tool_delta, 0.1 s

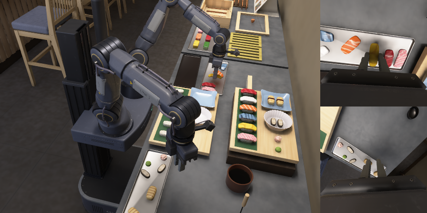R 76 721 564, 1 100 0, 43 0 -90, 16. L 313 855 1270, 0 100 0, -24 0 -97, 25. Base. Camera 1753, 1 65 76, 100 -2 0

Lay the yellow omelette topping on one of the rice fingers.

R500500500 L489533460500500500499
